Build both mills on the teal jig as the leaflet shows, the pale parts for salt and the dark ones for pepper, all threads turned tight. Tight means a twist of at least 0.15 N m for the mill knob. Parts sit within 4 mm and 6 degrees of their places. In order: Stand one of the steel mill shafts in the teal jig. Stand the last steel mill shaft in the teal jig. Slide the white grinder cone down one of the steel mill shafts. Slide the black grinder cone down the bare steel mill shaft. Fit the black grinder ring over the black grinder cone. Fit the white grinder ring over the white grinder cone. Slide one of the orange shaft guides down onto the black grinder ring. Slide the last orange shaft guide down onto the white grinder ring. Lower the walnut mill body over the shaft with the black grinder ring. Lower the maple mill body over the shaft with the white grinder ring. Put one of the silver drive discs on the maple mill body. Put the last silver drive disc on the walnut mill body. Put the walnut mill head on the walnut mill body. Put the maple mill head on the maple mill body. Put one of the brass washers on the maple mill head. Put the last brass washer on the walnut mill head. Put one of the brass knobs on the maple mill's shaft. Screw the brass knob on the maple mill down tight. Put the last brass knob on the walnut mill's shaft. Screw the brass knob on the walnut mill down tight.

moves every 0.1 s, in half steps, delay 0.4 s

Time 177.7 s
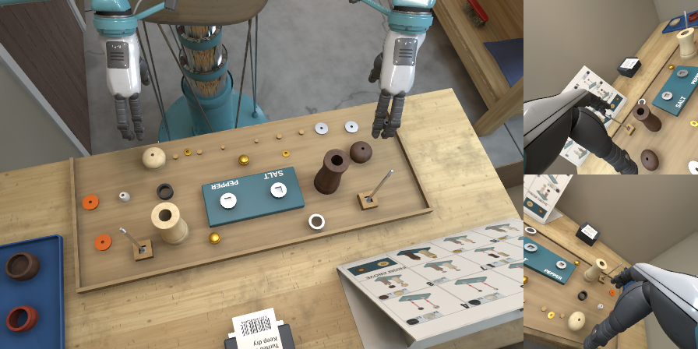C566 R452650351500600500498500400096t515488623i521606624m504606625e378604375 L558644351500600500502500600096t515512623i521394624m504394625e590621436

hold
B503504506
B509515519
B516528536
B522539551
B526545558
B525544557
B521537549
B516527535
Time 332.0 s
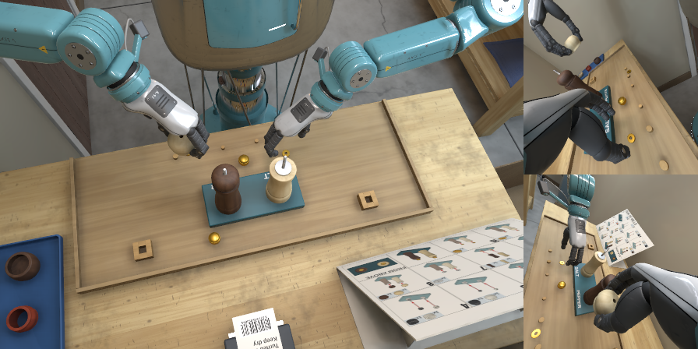C566 R477649333500600500586500449041t515518624i524573625m506574625e387606356 L522689354499600499586502551060t515491624i524416625m507416625e609629394

R607492480e608494454
R603506483
R578526492
R548538499
R520528503
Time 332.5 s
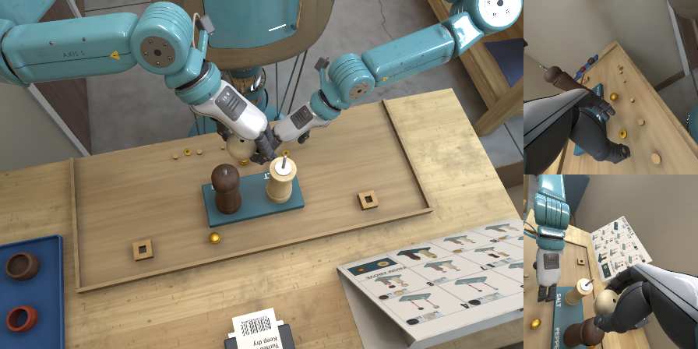C566 R504641326500600501586501449041t515518624i524573625m506574625e414604339 L522692354499600499587502549060t515491624i524416625m507416625e609630394

R506512501
hold
R500500500
hold
Lt500502500i499496500m499505499
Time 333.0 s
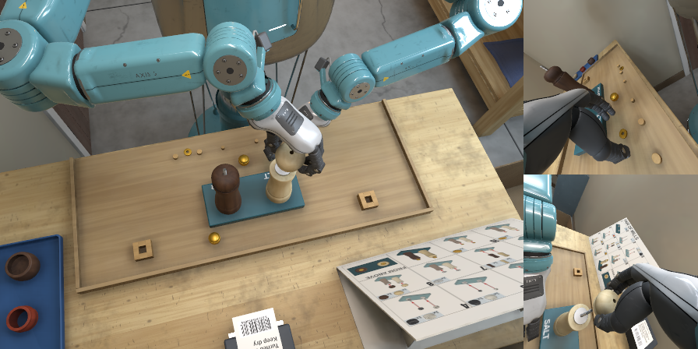C566 R519647325500600500586500449041t515518624i524573625m506574625e425607336 L522692354499600499587502549060t515491624i524416625m507416625e609630394

Lt500509501i496489501m498521490
Lt500516500i494483500m499534472
Lt500517499i494484499m500533457
Lt500513498i495490498m503519465
Lm501505480
Lm500501491
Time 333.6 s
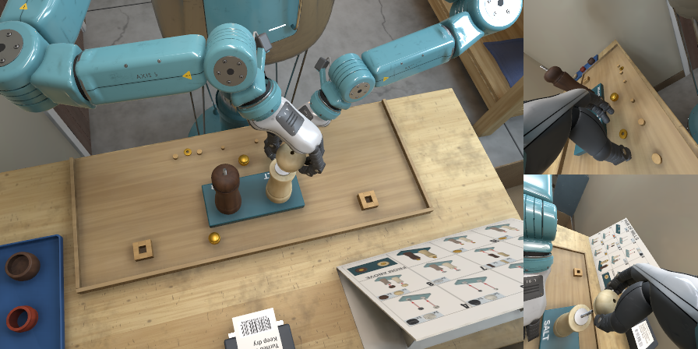C566 R519647325500600500586500449041t515518624i524573625m506574625e425607336 L522692354499600499587502549064t515500625i520404626m503438614e609630394

Lm500501495
Lm500501497
hold
R500502502 Lt500491502i499510502
R496508507499500498500 Lt500486501i499516501
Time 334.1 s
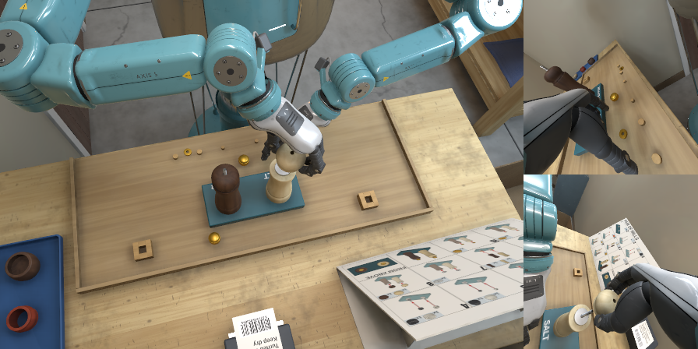C566 R519647325500600500586500449041t515518624i524573625m506574625e425607336 L522692354499600499587502549072t515512623i516395624m506456576e609630394

R494512515497500497500 Lt500485500i500517496
R492514517 Lt500489495i500513490
R494514515499500498500 Lt500490489i501511483
R495510511499500498500 Lt500488484i501510487
R496506507 Lt501490487i502510493
R499504504 Lt501489492i501509499
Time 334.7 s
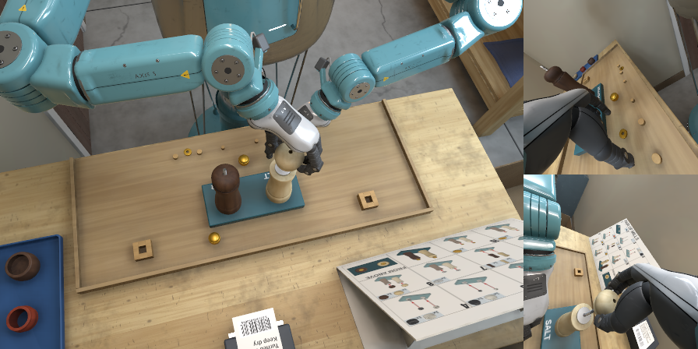C566 R518648327501600499586498449041t515518624i524573625m506574625e423609336 L522692354499600499587502549048t515498624i515413622m506456575e609630394

R500504502 Lt501490497i500505500
R500504500 Lt500497499
R500504498 Lt500500499i501504499m500500498
R503504497 Li500502500m500500499
R502506499 Lt500498500i500501500
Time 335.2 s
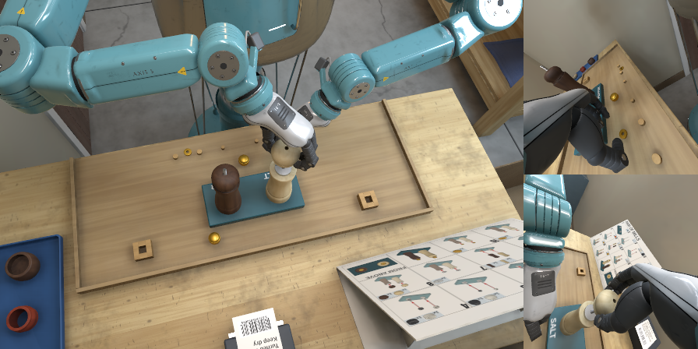C566 R517651329502600498586497449041t515518624i524573625m506574625e422610337 L522692354499600499587502549023t516481607i517429608m506456575e609630394

R500506500 Lt500498500m500500501
Rt501512498m500494499 Lt500498500i500502499m500500499
R500502500 Lt501498500i500499500m500500501
Lt500499500i500499500
Lt500499500i500499500
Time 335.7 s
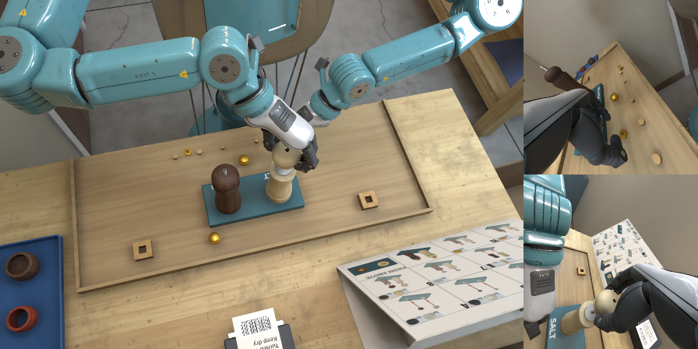C566 R518652329502600498586497449041t515518624i524573625m506574625e422611337 L522692354499600499587502549018t516478606i517432608m506456573e609630394

Lt500499500
R500502500
R498506500498500500500
R498512501
R500514502
R500514500
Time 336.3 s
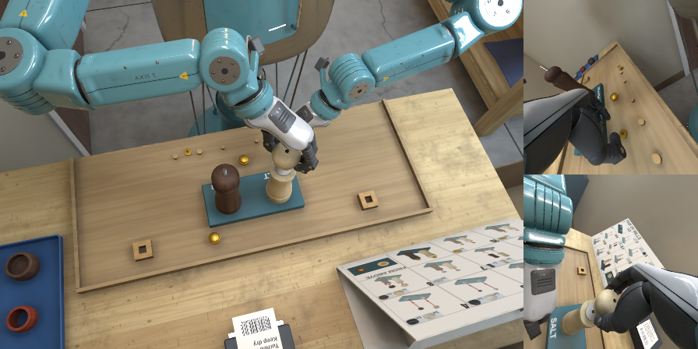C566 R517652329502600498586497449041t515518624i524573625m506574626e422612337 L522692354499600499587502549016t517475606i517431607m506457574e609630394

R500514498
R500512500
R500508500
R500506500
R500504500
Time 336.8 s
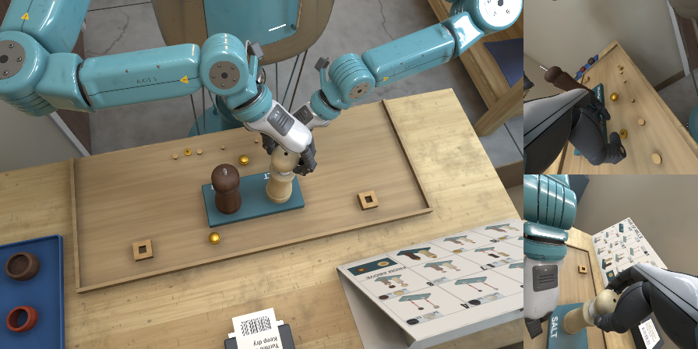C566 R517656328503600497586496449041t515518624i524573625m506574626e422614338 L522692354499600499587502549016t517475606i517431607m506457574e609630394

hold
hold
R500514500 L499524498502502500500
R500528500 L497548495
R500528500e500508502 L499552496
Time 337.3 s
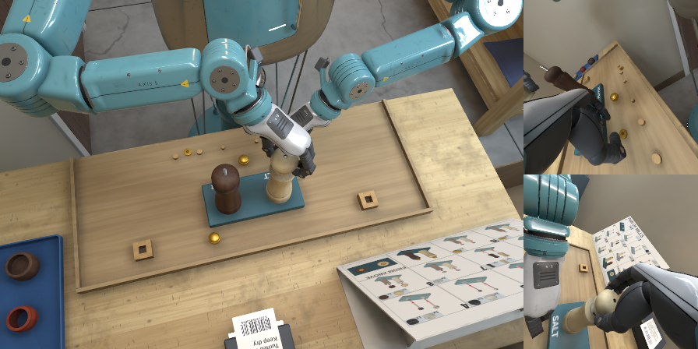C566 R517658329503600497586496449040t515518624i524573625m506574626e422615338 L522692354499600499587502549016t517475606i517431607m506457574e609630394

R500518500 L500540498
L500522500
hold
hold
Rt501508499i499496499m500495499 L500502500t500498500i500502500
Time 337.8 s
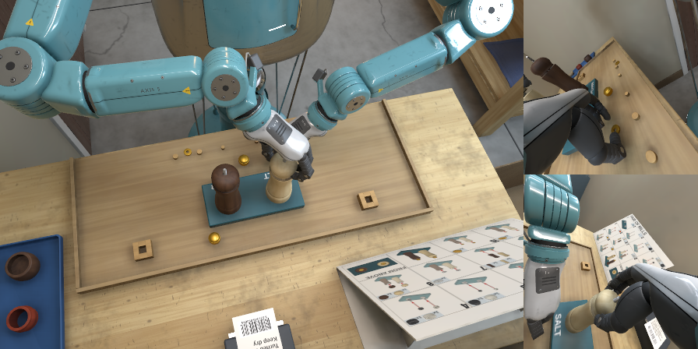C566 R517662329503600497586496449041t515518624i524573625m506574626e422616338 L522702353499600500588501548016t517475606i517431607m506457574e607634395

Rt500503500i500499500m500498500 L500502500500498500500t500495500i500505500
Rt500499500i500501500m500501500
Rt500499500i500501500m500501500 L500504500500502500500i501504500
Rt500498500i500502500m500502500 Lt501498500i501504500
Rt500498500i500503500m500503500 Li501504501
Rt500495500i500507500m500506500 Lt500498501i500504501
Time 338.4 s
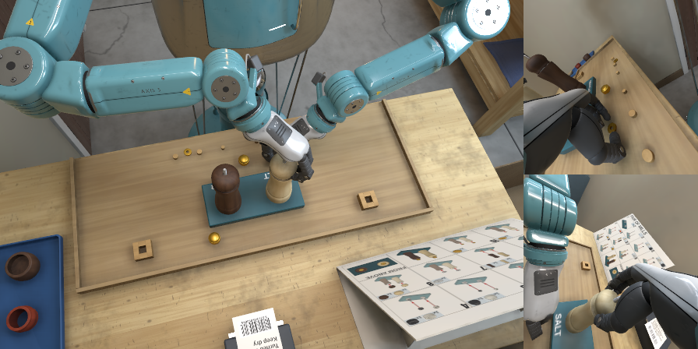C566 R517663329503600497586496449042t516517624i524573625m506574626e422617338 L522702353499600500587501549012t517472606i517434607m506457574e606635395

R500496500t500493500i500509500m500508499 Lt500497501i500504501
R500484500t500495500 Lt500496500i500505500
R500470500 L502506500t500500499i500501500
R500450500 Lt500498498i500502498m500500498
R500432500 L502504500i501503498m500500497
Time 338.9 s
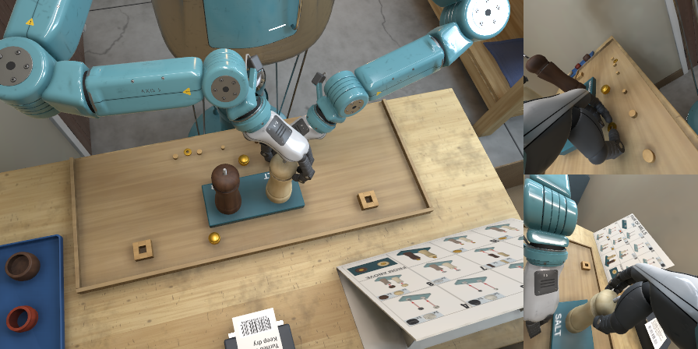C566 R517663329503600497586496449052t515513624i524579626m506580626e422616338 L522702353498600499588502548006t517469606i518440608m506457574e606635394

R501422496502502499500 L502490500t501497499m500500497
R498420491502504499500 L502472500m500500497
R487412487504506499500 L500444500t500498499i500504498m500500497
R472408487505508497500e479446501 L500422500m500500497e517458490
R449426490505508497500 L500410500e517452488
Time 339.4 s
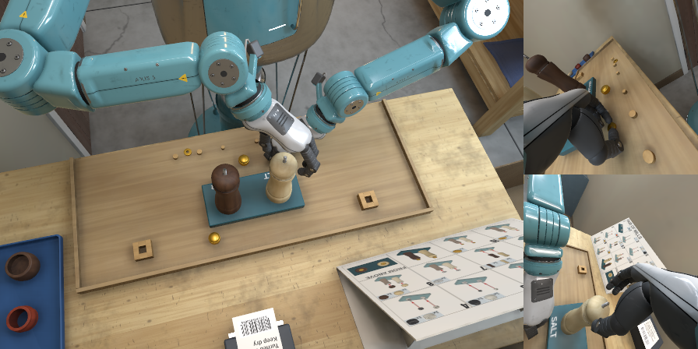C566 R517650329503600497586496449060t515509624i524584625m506585625e422609337 L522702353498600500588502548004t518468606i518440608m506456572e606634394

R429454495505508497500 L500408500m500500497e515452489
R415492504505508497500 L498408500e511452488
R407524511507508498500 L499408498500498500500e509452488
R409548517507508498500 L499412487500488500500m500499498e504456484
R417562521504506499500 L496416472502476500500e496462481
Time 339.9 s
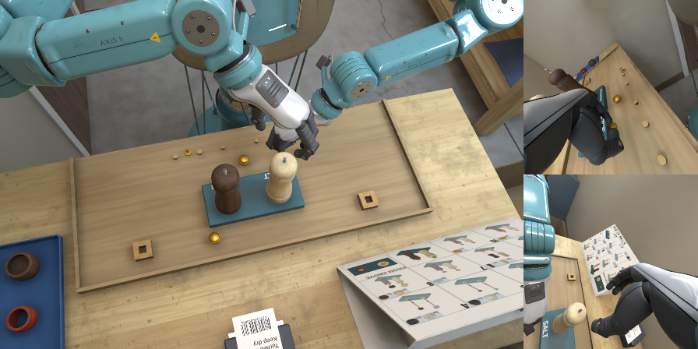C566 R509629326505600501583496444060t515509624i524584625m506585625e413599339 L522684353498600499588502548004t518468607i518440608m506456568e610624392

R426572526504506499500 L494428449502466500500e482468471
R432578527507508498500 L492442428500462500500e471472464
R438582528507508498500 L491456416500462500500e464478461
R444586530505508497500 L490468413500462500500e460482460
R451588532505508497500 L492484420498466500500
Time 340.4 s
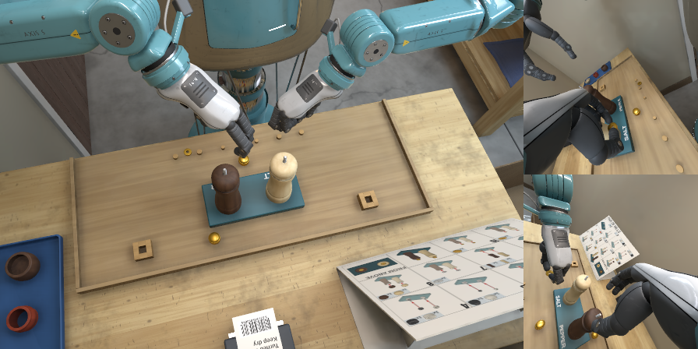C566 R486639330508600505578497438060t515509624i524584625m506585625e390605353 L521661349498600500581502558005t518468607i518440608m506455565e610613387

R455590534505508497500 L493494435498472500500
R461592536505508497500 L497500462498484500500
R464592537505508497500
R470594538505508497500
R477592538505508497500
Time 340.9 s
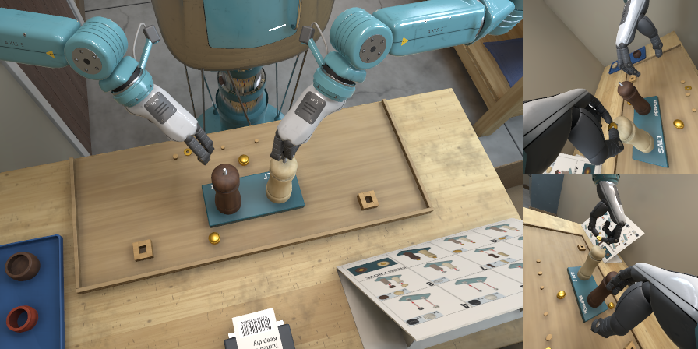C566 R471661338511599509573498432060t515509624i524584625m506585625e376610369 L519652328499600499558501582005t518468607i518440608m506455565e600610378

R481580535503506497500 L500500500
R487562528503504497500
R494534515
R499512504500502500500
hold
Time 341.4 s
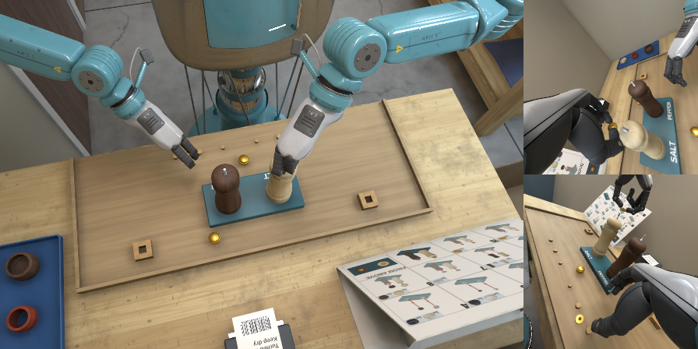C566 R463686349515598512568498427060t515509624i524584625m506585625e373614377 L519652325499600499554502584005t518468607i518440608m506455565e599610377

hold
hold
Rt500497500i499503500m500495499
Rt499491501i496510501m499479490
Rt500484500i495514500m499466472
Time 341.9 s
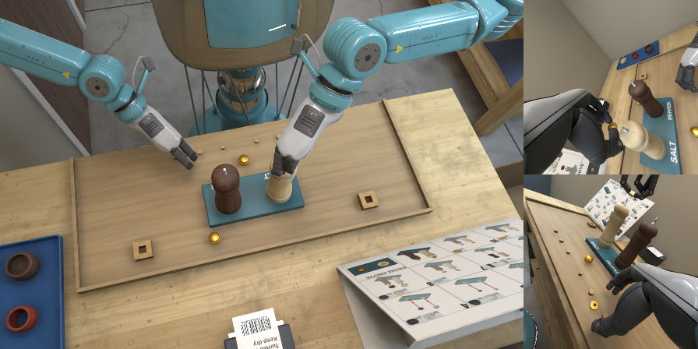C566 R462692351517598512567498426060t515509624i524584625m506585625e373616378 L519652325499600498554502584005t518468607i518440608m506455565e599610377

Rt500483499i494517498m500467457
Rt501487498i495511498m501480465
Rt500493498i496506498
Rm500498493
Rm500500495
hold
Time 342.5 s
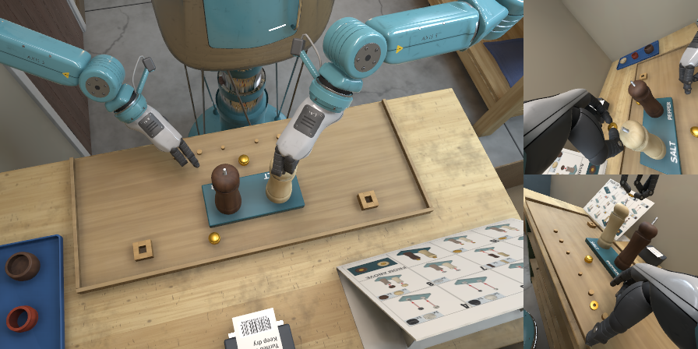C566 R462692351517598512567498426069t515490624i517604624m506545584e373616378 L519652325499600498554502584005t518468607i518440608m506455565e599610377

Rt500508502i500496501 L500502502502500500500
Rt500514502i500491501 L497504503507500504500
Rt500515500i500489500 L494506507513500507500
Rt500512496 L494506509515500508500
Rt500510490 L496506509515500508500
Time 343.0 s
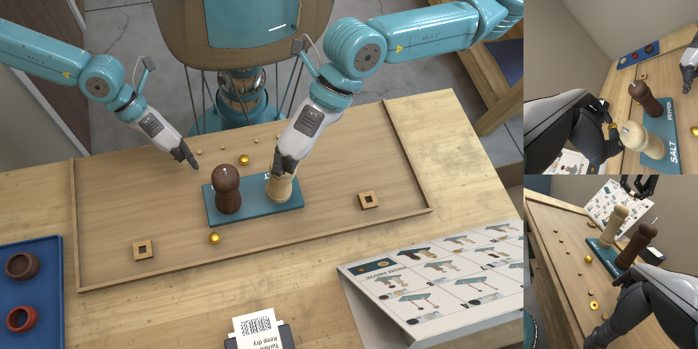C566 R462692351517598512567498426068t515489623i515601625m506543575e373616378 L519652325499600499554502584005t518468607i518440608m506455565e599610377

Rt501512484i500495490 L496506507511500507500t499497498i501504499
Rt501509486i501489482 L499504504507500504500
Rt501511491i501490484 L499502504
Rt501510497i501491491 L498502501502500500500
Rt501506499i501490498 L498504500
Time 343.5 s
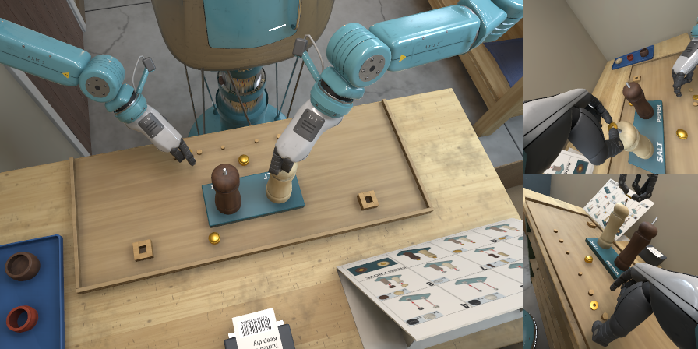C566 R462692351517598512567498426039t516511615i515588624m506543575e373616378 L517654328492599511554495584005t518468607i518440608m506455565e599611377

Ri500494499 L501504496
Ri501495500 L501504496
Ri500498500 L499504498
L498506500
Ri500499499m500500499 L500506500
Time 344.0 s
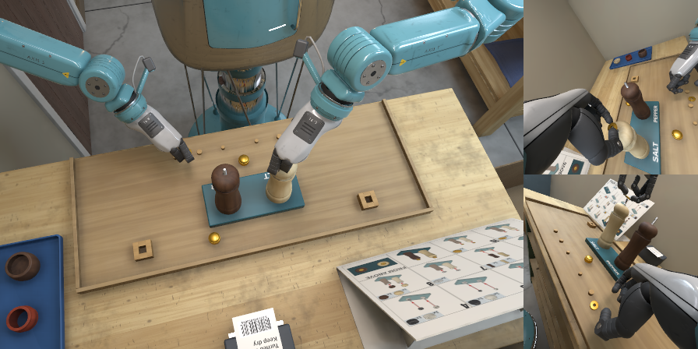C566 R462692351517598512567498426019t517523607i517571608m506543575e373616378 L517655328492599513554494584004t517467606i519440608m506455565e598612377

Rt500502499i501496499m501500497
Rt499501500i500499500m501500500
Rt500503499i500498499m500500499
Rt500501500i500502500m500500501
R503504503 L500502500500500502500
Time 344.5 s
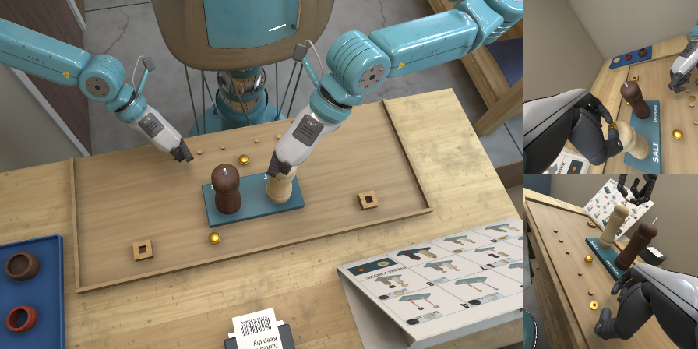C566 R462692351517598512567498426017t517524606i517568607m506543574e373616378 L517656328492599513554494584004t517467606i519440608m506455565e598613377

R514524511 L500510500496500507500
R521544517 L501516502495500511500
R516548512 L501516502496500509500
R507540506 L500512500
R501524502
hold
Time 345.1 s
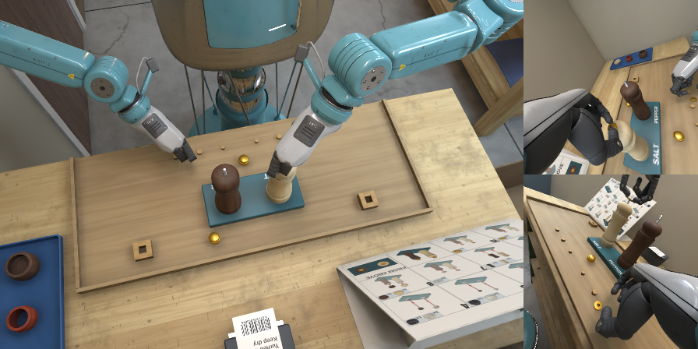C566 R465697353517598513567498426016t517526606i518568607m506543574e375620377 L517658328487599511554498584004t517467606i519440608m506455565e600615379

hold
Rt501503501i500497501 Lt500499499i500503498
R500500500500502500500t500505501i500496501 Li500501500
R500502500500500500500i500495500 Lt500501500i500499500
Rt500503500i500495500 L500498500t500502500i500498500
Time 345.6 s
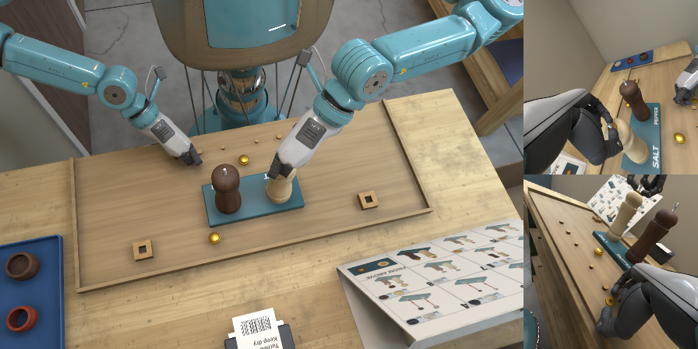C566 R466702354517598512567498426016t517525606i518569607m506543574e376624376 L517659328485598510555500584004t517467606i519440608m506455565e601616380

R500502498500498500500i500495500 L500486500t500503500i500497500
Rt500502500i500495500 L500470500t500506500i499493500m500501503
R500502500t500502500i501495500 L500454500t500506501i499493499m500501506
Rt500503500i501495500 L497448505500502500500t500504500m500501507
R500504500t500500499i500498499 L489468522499508498500m500500506e501478496
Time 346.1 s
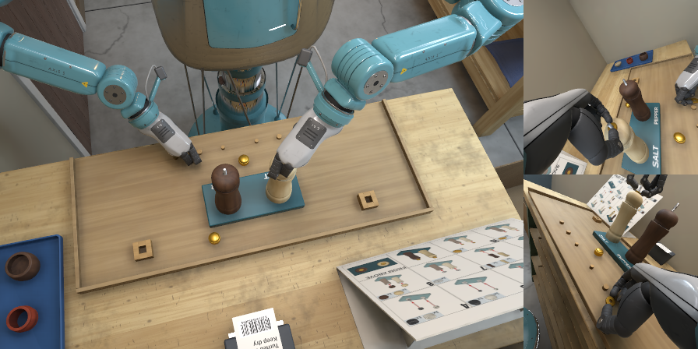C566 R466702354516598513567498426008t518530606i518562608m506543574e376624376 L517658328485598510554500584007t517469606i518438608m506455565e601616380

Rt500502498i500497497m500500498 L478500542497514495500e499490498
Rm500500497 L469536560496522493500m500500502
R500502500m500500497 L463560569494528492500
R500490500i501496498m500500497 L466580566494532492500
R500476500 L470590557494532492500
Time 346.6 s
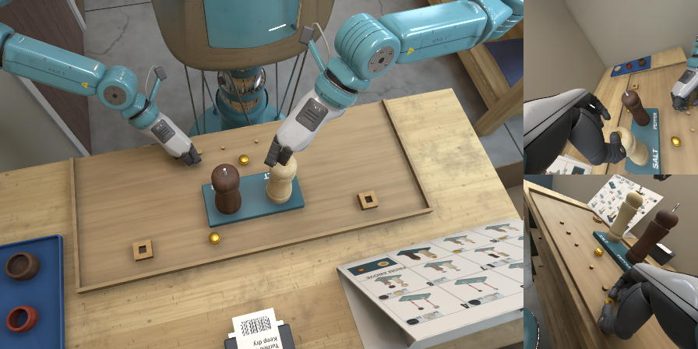C566 R466702354517598513567498426006t518531606i518559608m506543574e376624376 L515650332488599509559500581016t517475606i517431607m506457573e601611379

R501464496t500501500i501497499m500500497 L477600546491532494500
R503456488m500500497 L484602533491532494500
R508440475t500500499 L491592519493526494500e490534508
R514422460i500498499 L494572509495520497500e491522504
R516410448m500500501 L497540503496512499500
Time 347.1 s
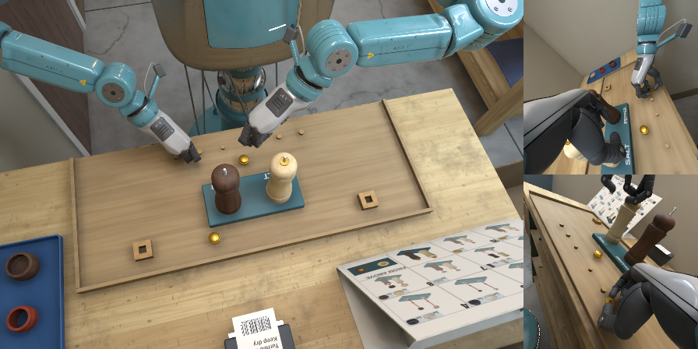C566 R466698354517598513567498426006t518531606i518560608m507543569e375622376 L507671348497600504579500561016t517475606i517431607m506457574e598622380

R521406445e509466469 L500514502
R526404444
R528406441
R533408440
R538412437
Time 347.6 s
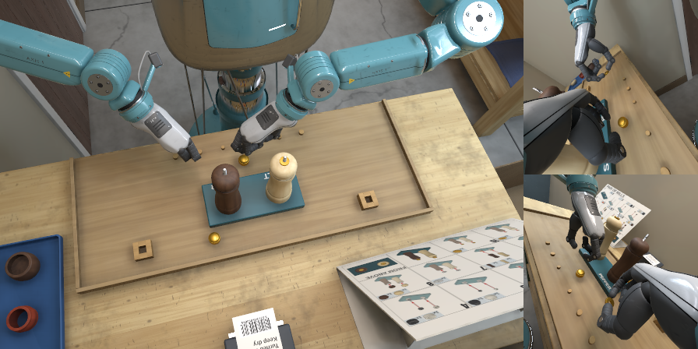C566 R469678343517598512567498426006t518531606i518560608m507543568e376614372 L505687351500600500588500548016t517475606i517431607m506457574e596628381

R544418435
R550426436
R552450445
R547480458
R531514483
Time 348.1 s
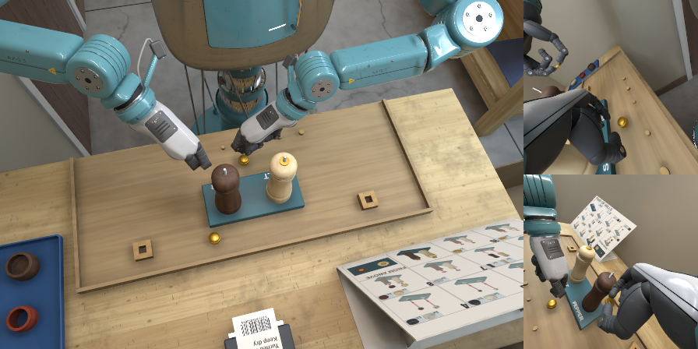C566 R478654327516598513567498426006t518531606i518560608m507543568e384609359 L505687351500600500587500548016t517475606i517431607m506457574e596628381

R514536503
R504530509 L500500500
hold
hold
hold
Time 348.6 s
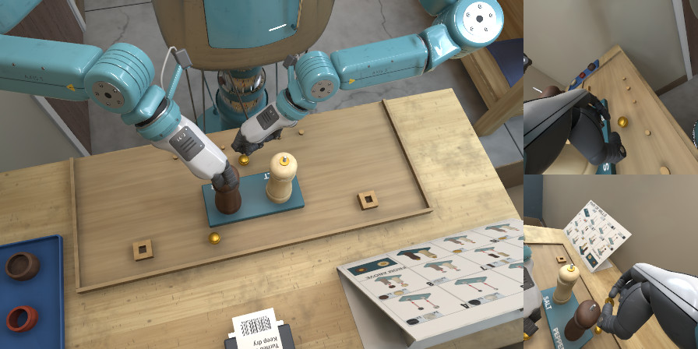C566 R488651319516598513567499426006t518531606i518560608m507543568e394610350 L505687351500600500587500548016t517475606i517431607m506457574e596628381

hold
Lt500502504i499496506m500500505
Lt501512513i500485515m499497521
Lt502522518i502472517m498475543
Lt500529513i505471510m500451544
Lt499526504i506480501m501442528
Lt497515499i505492499m502465510
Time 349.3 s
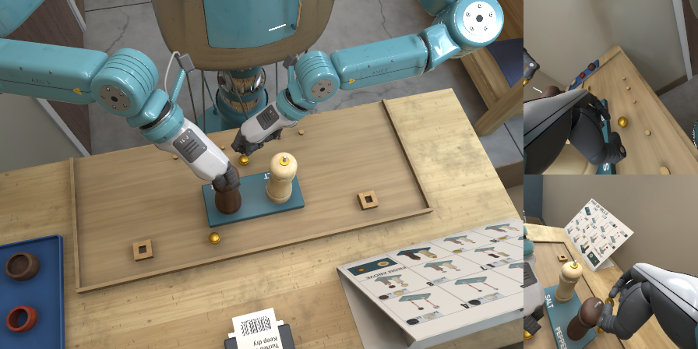C566 R488652319517598513567498426006t518531606i518560608m507543568e394611351 L505687351500600500587500549018t517476609i517429611m506457577e596628381

Lt497507498i503497499m501480500
Lt498503499
hold
R501502502500500502500 Lt500491502i500505501m500505500
R504504507497500505500 Lt500484502i500510501m500512500
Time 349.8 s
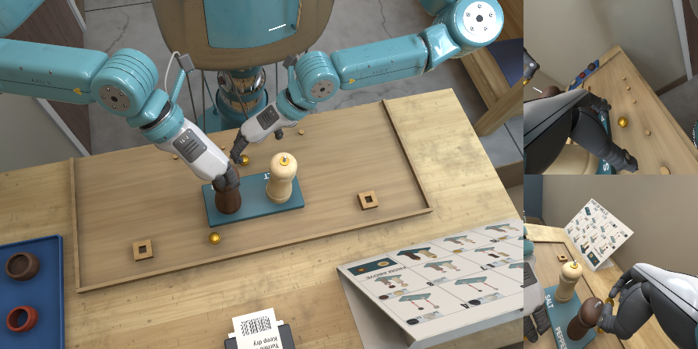C566 R488652319517598513567498426006t518531606i518560608m507543568e394611351 L505687351500600500587500549096t516510624i523397625m506400626e596628381

R508506510491500510500 Lt500484501i500511500m500512500
R509508513489500512500e515494487 Lt500489500m500512500
R508506510491500510500 Lt500491500i500507499m500512500
R506504508494500507500 Lt500488500i500511500m500512500
R503502505497500503500 Lt500488500i500512500m500512500
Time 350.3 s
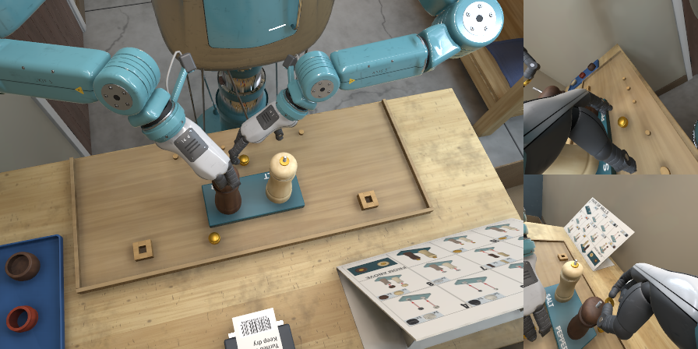C566 R489653320514598511567499426006t518531606i518560608m507543568e395611350 L505687351500600500587500549082t515501625i523404627m506403625e596628381

R501502502498500501500 Lt500490500i500511500m500512500
Lt500491500i500511500m500511500
R502504500 Lt500500499i500501500m500501500
R502506499 Lt500501500i500501500m500501500
R500506498 Lt500498500i500504500m500503500
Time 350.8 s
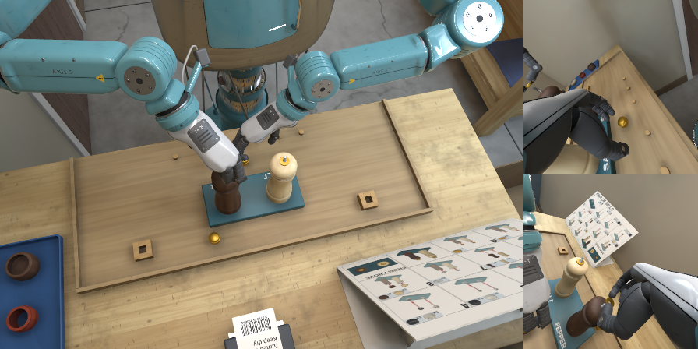C566 R490654322507600505567499426006t518531606i518560608m507543568e398611348 L505687351500600500587500548048t515484625i523419626m506421625e596628381

R500504498 Lt500496499i500504499m500504499
R500506498 Lt500499500i500502500m500501500
R500506500 Lt500499500i500501500m500501500
Lt500496500i500503500m500502500
Lt500501500i501500500m501500500
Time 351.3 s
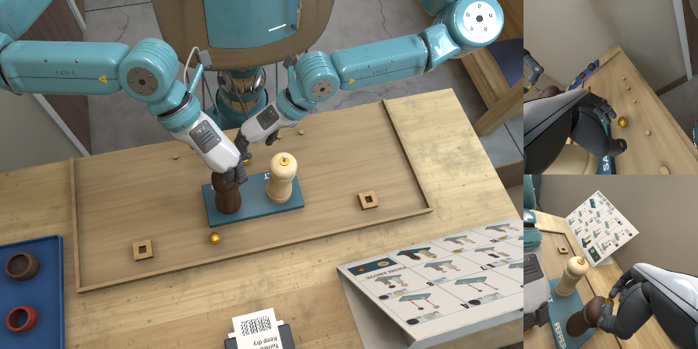C566 R491655322507600504567498426006t518531606i518560608m507543568e398611348 L505687351500600500587500548036t515479625i523427626m506429625e596628381

Lt500496500i500502500m500502500
Lt500501500i500501500m500499500
R500502500 L494498499i500501500
R500512500 L477492494t500501500m500499500
R500520498 L465492490
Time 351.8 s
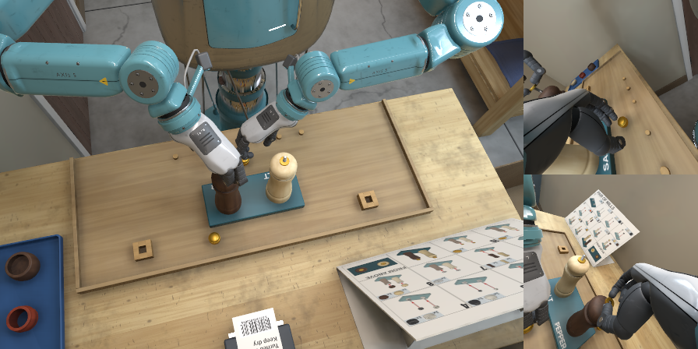C566 R491656322507600504567498426006t518531606i518560608m507543568e398612348 L505687351500600500587500549032t515477624i524429625m507430625e596628381

R500518498 L465502490
R500512500 L477508494
L490506500
hold
L500500500
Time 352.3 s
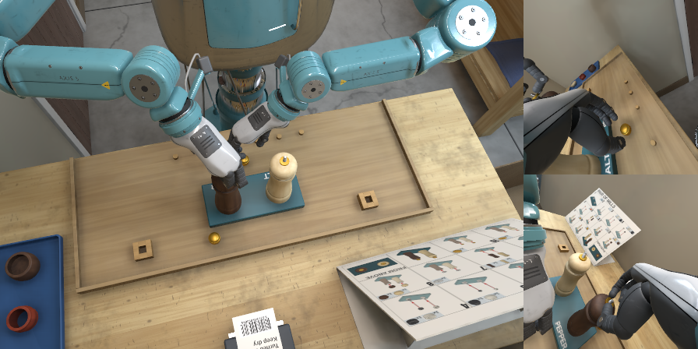C566 R491659321507600504567499426006t518531606i518560608m507543568e398613348 L500686349500600500587500548031t515477624i524430625m506430625e591629378

hold
L500506498
Ri500499500 L499522496
Rt500499500i500501500 L498536493
Rt500498500i500502500 L499536496
R497496497t500497500i500503500 L500530500498500500500
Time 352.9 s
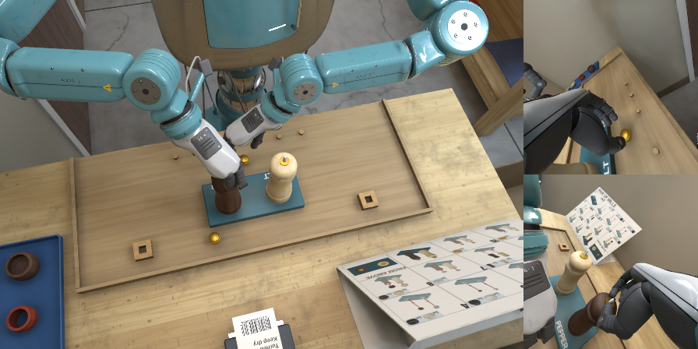C566 R491660322507600504567498426006t518531606i518560608m507543568e398614348 L498687349500600500587500549031t515477624i524430625m506430625e590630378

R489488493t499493502i499508500m500500502 L500526500
R480478487t499496501m500500504 L500522500
R472468481m500500505
R468470478500498502500t500501499
R475490476500490502500m500500502 L500500500
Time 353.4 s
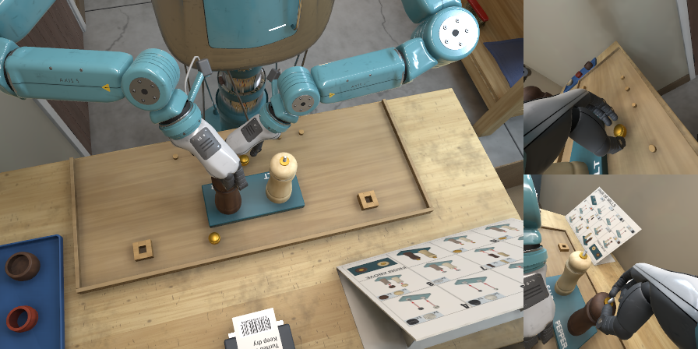C566 R490658321507600504567498426012t518527606i518563608m507543568e397613348 L498695348500600500587500549031t515477624i524430625m506430625e588634380

R485518476500480502500
R492542473500472502500m500500501
R496554472497468503500
R498560473495466503500
R500562475495466503500
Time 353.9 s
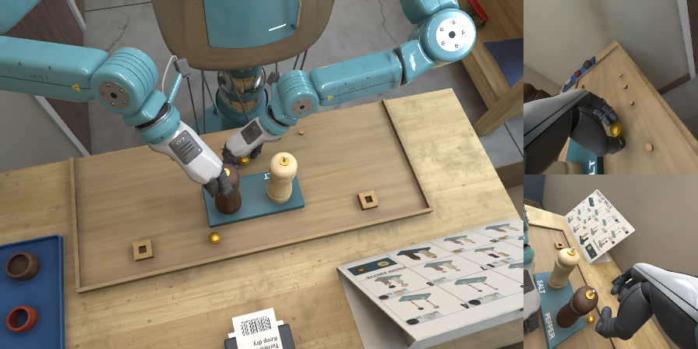C566 R483655315506600504573499431015t517525606i517568608m507543573e393610351 L498697348500600500587500549031t515477624i524430625m506430625e588635380

R499562477498466501500
R501562478498464501500
R501562478495464503500e528520488
R501560480495466503500e529520489
R502556484496468501500e529526490
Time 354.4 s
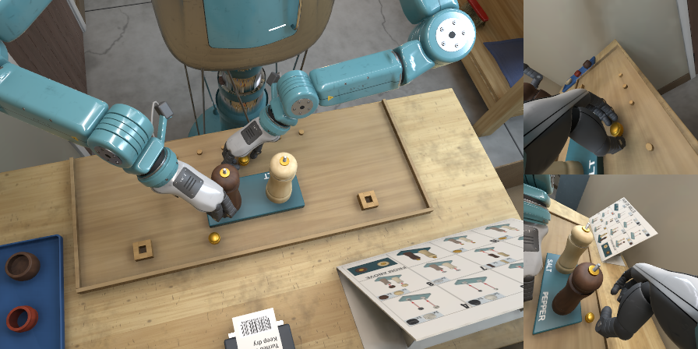C566 R482671308502600503590500457015t517526606i517568608m507543574e396615350 L498697348500600500587500549031t515477624i524430625m506430625e588635380

R501546488496474501500e524524493
R499524494
R500506498498496500500
R500500500
hold
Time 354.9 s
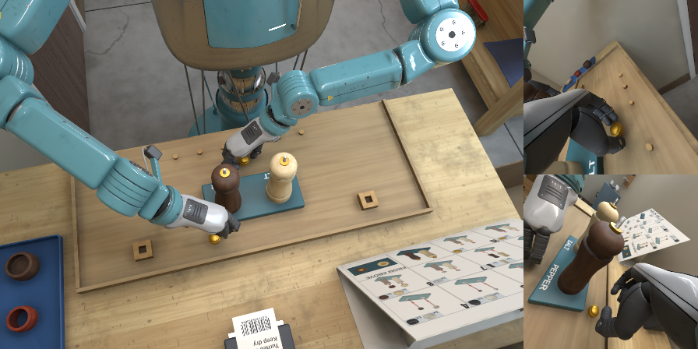C566 R483686303500600501599500485015t517526606i517568608m507543574e404622347 L498697348500600500587500549031t515477624i524430625m506430625e588635380

Rt500500501i500501501
Rt501496507i499507508m499500508
Rt501484516i501520517m498509529
Rt499471517i503530515m499537547
Rt499472510i506527507m500560540
Rt498478501i506513501m502546522
